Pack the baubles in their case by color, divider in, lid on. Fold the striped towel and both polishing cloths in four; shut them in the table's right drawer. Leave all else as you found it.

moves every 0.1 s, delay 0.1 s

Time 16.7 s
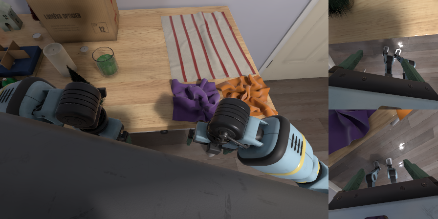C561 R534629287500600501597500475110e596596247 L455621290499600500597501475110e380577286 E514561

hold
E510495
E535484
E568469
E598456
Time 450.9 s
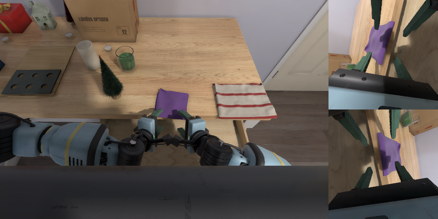C558 R514633324466551579501416555064e603602252 L493634325534552578500583445064e402582285 E500558

R500509515502500500500 L500509514502500500500
R500510509 L500511509
R500512502 L500513503
R500515499 L500516500e504505498
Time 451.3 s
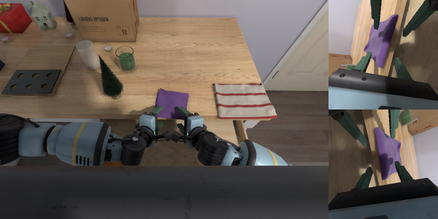C558 R514637329466550580500415553064e602603252 L493639329534550580500585447064e403584284 E500558

R500515499 L500516499e504505498
R500510500 L500510500
hold
hold
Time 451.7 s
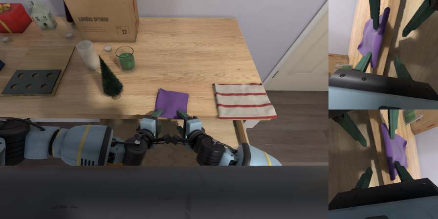C558 R514642329466549580501415553065e601605251 L493644329534550580500585447064e405586283 E500558

R500500501500500500490 L500499501500500500491
R500498502500500500481 L500497502500500500482
R500499501 L500496503
R501502500498500500490 L499499501499500500489
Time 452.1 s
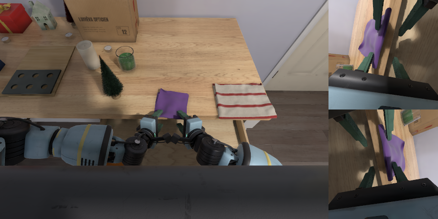C558 R514641330466548581501414551047e601604251 L494642330535549580500585448047e404585284 E500558

R501500499 L499498500
R501501497497500499490 L499500497499500500490
R501500496498500499500 L500498497
R501502495498500499493 L500500496498500501493
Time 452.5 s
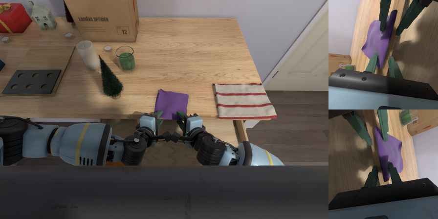C558 R514639330466548581501414552029e601604252 L493640330535548580500586448028e404585284 E500558

R501500496498500500500 L500498497
R500501497498500500490 L500499497499500500492
R500499498 L500498498
R501501497498500500495 L499499498499500500492
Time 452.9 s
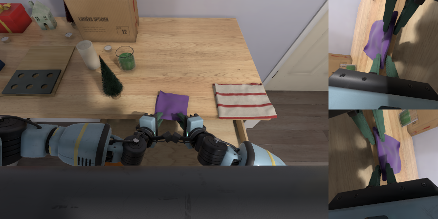C558 R514637329466548581501414551014e602604251 L494639329534549580500585448015e403584284 E500558

R501499499 L500498499
R501499500 L499499499
R501497501499500499495 L499497500
R501497500 L499497500
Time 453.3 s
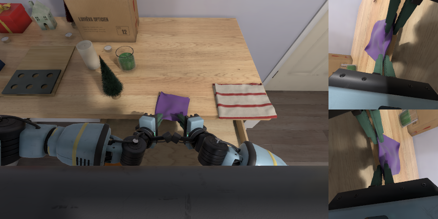C558 R514636328465549580501415552005e602603252 L494637328535549580500585448005e403583284 E500558

R501499500 L500498500499500500495
hold
hold
hold
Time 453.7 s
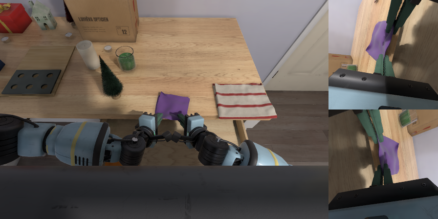C558 R514635328466550580500415553005e602603252 L494636329535550580500585447003e403583284 E500558

R495499492 L494500492
R489498485e495504497 L488498485e489497495
R488499482e493505496 L487499483
R490500484 L489500484
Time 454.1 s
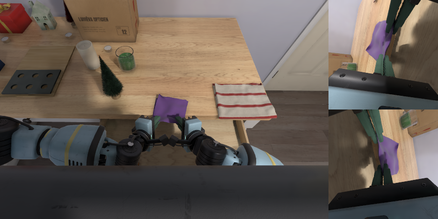C558 R511635323466550580500415553005e601604251 L490636324535550579500585447003e399582283 E500558

R492503485498500500500 L491503485499500500500
R493505485497500500500 L492505486497500501500
R494509486496500500500 L493509487496500501500
R495511487496500500500 L494512487496500500500
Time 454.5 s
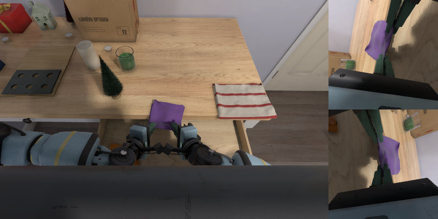C558 R507637317466553578500417556005e598607248 L487638317535553577499583444003e396583280 E500558

R496513488496500500500 L496513488496500500500
R498514487496500500500 L497513488496500500500
R499513487494500500500 L498514488494500500500
R500513487492500500500 L499514487492500500500e501501500
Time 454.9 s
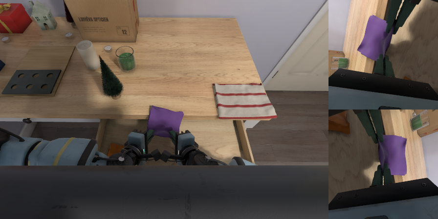C558 R506643312465558574501421561005e597608246 L485644312535558574499579438003e394585277 E500558

R500514486491500500500 L499514487492500500500e502500501
R501515486491500499500 L500514487492500500500
R501514486492500499500 L500514487491500500500
R501513486491500500500 L500513487491500500500
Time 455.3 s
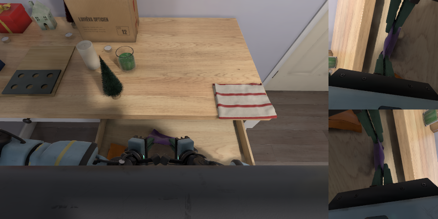C558 R506649306466567566500430571005e597608245 L485650306535567566500570429003e395586277 E500558

R501512487490500500500 L500512487490500500500
R501511487489500500500 L499511487488500501500
R500510486488500500500 L499510487488500501500
R501509486488500499500 L500509486488500500500
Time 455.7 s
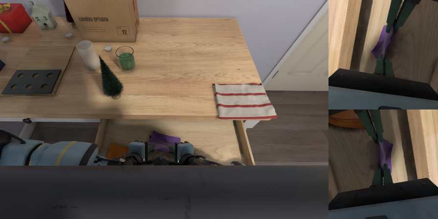C558 R506654300465576555501442581005e597608245 L485655300535576554499558419003e395586277 E500558

R501508486488500499500 L499509486488500500500
R500508486488500500500e501498506 L499509486488500500500
R501509485487500500500e500498507 L499509486488500501500
R501509484486500500500e500498506 L500509485486500501500
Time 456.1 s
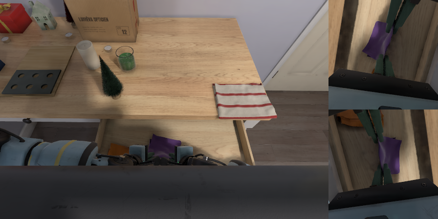C558 R506658293465585540500457590005e598608247 L485659293535585540499543410003e395585278 E500558

R501509485486500499500 L500509485486500500500
R501508486487500499500 L499508486487500500500e502493506
R501505491491500500500 L499505491491500500500
hold
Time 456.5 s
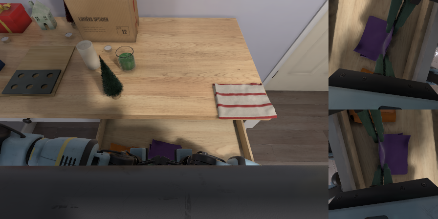C558 R506661288465590525500474596005e597607249 L485662288535590525499527404003e396583280 E500558

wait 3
R501500500
hold
R501500500500500500514 L499500500500500501514
R501500500500500500504 L499500500500500501505
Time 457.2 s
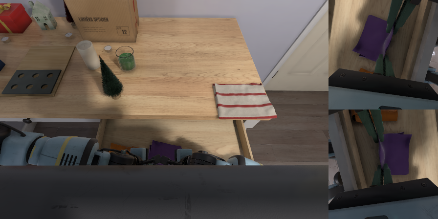C558 R506661287465591524500474597011e597607249 L485662288534591524499526403014e396583280 E500558

L501499500500500500500
hold
R499499499500500500513 L500500499500500500513
L500500499
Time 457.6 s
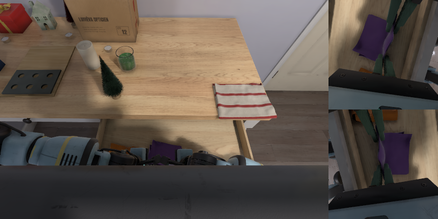C558 R506661287465591524500474597016e597607248 L485662287534591524499526403009e396583280 E500558

R500498498500500500506 L500498498500500500513
R500496497 L500496497
R500493496 L500493495
R500490494 L500490494
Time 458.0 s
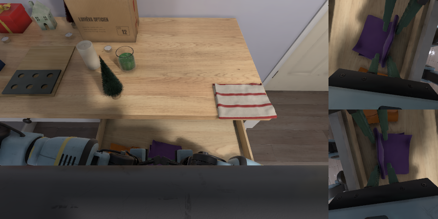C558 R506659286465591524500474597022e598607248 L485660286534591524499526403022e395583280 E500558

R500484492 L500484492
R500478490 L500478489
R502472493502500499503 L501472493502500500503
R504468501505501499500 L504468501504500500500e501490508
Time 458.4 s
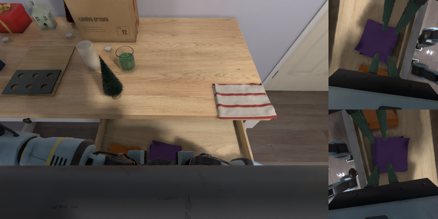C558 R506650282466590525500473596025e599607248 L485651283534590525499527404023e393581280 E500558

R505469508506500500500 L506469508506500500503e504490511
R508474513506500500500 L508473512507500500500e507492510
R510481515508500500508 L509481514509499500506
R511490516512501499500 L507489515511499501500
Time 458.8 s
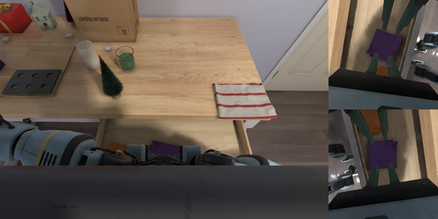C558 R510638287466587535501463593033e602604250 L488639287534587535500537407032e396577284 E500558

R512496516514501498506 L505495515513499502507
R514496516514501498500 L505496516515498502500
R516496517514502499506 L505497517515498501506
R518497517514502499500 L505497518514499501500
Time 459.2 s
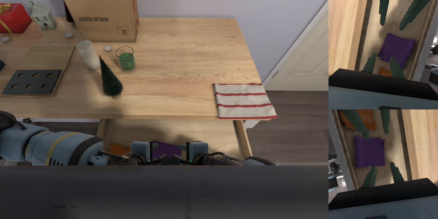C558 R516636294469579553501445583045e607602247 L490637294531579553501556417045e401581285 E500558

R520497518515501498507 L504497518514499502506e512504504
R522497519515502498500 L503496518514498502500
R523498519514502498506 L503496520514498502507
R524497520514501499500 L503497520514498502500
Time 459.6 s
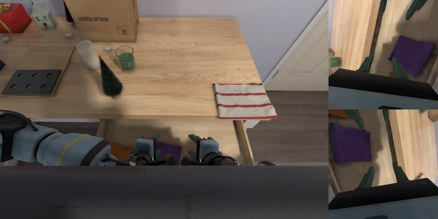C558 R525635302473566570501428569058e614598243 L492636303528567569500572431058e405582286 E500558

R526497521514501499506 L503497520514498502506
R528498521514502498500 L503497521515499502500
R522498516511501498500 L501497516511499501500
R511499508 L500499507505499500500
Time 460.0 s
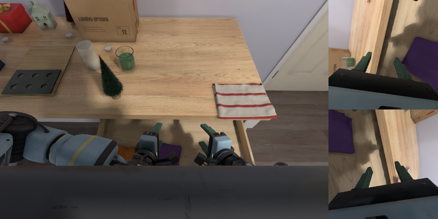C558 R536634310476552582500416554064e620593238 L493634311525552581500584446064e409584286 E500558

Re502497502
L500500500
hold
hold
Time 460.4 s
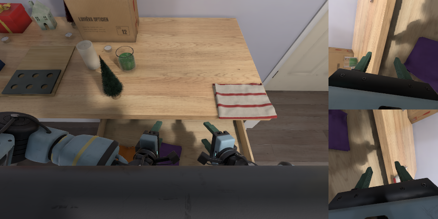C558 R537633311476552582500415553064e621593239 L493635311525551582500585447064e409585286 E500558

B500496500
B500491500
B500486500
B500482500
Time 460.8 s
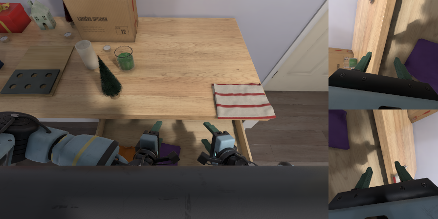C558 R537633311476552582500415553064e621593239 L493634311525551582500585447064e409585286 E500558

B499478500
B499475500
B500471500
B500468501
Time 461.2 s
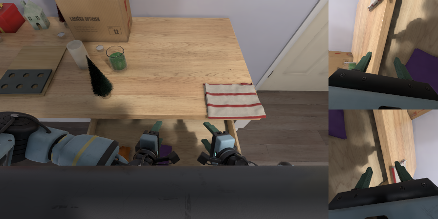C558 R537633311476552582500415553064e621593239 L493634311525551582500585447064e409585286 E500558

B499466501
B499465500
B500464500
B500462500
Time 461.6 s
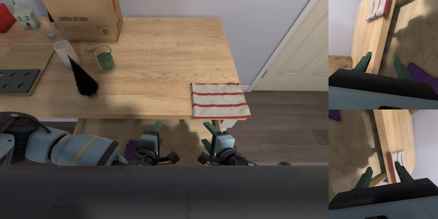C558 R537633311476552582500415553064e621593239 L493634311525551582500585447064e409585286 E500558

B499463500
B499463500
B499465501
B500466501
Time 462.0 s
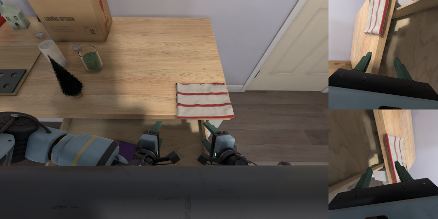C558 R537633311476552582500415553064e621593239 L493634311525551582500585447064e409585286 E500558

B500468500
B500471500
B499475500
B499478500
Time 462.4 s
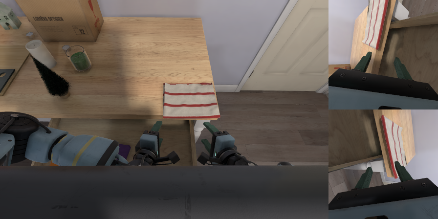C558 R536633311476552582500415553064e620593239 L493634311524552582500585447064e408585286 E500558

B500482500
B500486500
B500491500
B500495500
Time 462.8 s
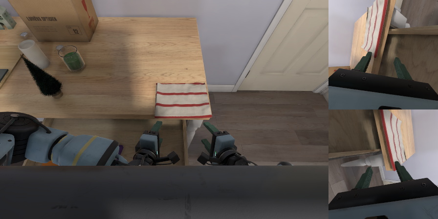C558 R536633311476552582500415553064e620593239 L493634311524552582500585447064e409585286 E500558

hold
hold
R500500503 L500500503
R499501518 L501501518
